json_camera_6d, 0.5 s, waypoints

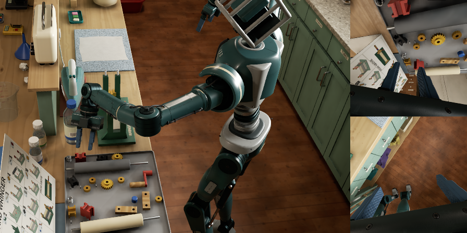R 139 -437 2203, -32 63 71, 50 -52 69, 110. L -341 110 1756, -16 97 16, 97 18 -14, 37. Base. Camera 2286, 9 -75 -65
{"right": {"position": [0.139, -0.437, 2.203], "rotation": [-0.807, -0.572, 0.146, 0.497, -0.524, 0.692], "gripper": 0.110}, "left": {"position": [-0.341, 0.110, 1.756], "rotation": [0.167, -0.132, 0.977, 0.973, 0.184, -0.141], "gripper": 0.037}, "base": [0.000, 0.000, 0.000]}

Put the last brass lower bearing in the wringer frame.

{"right": {"position": [0.138, -0.437, 2.203], "rotation": [-0.807, -0.572, 0.147, 0.497, -0.524, 0.692], "gripper": 0.110}, "left": {"position": [-0.377, 0.301, 1.688], "rotation": [-0.228, 0.013, 0.973, 0.969, -0.095, 0.229], "gripper": 0.037}, "base": [0.000, 0.000, 0.000]}
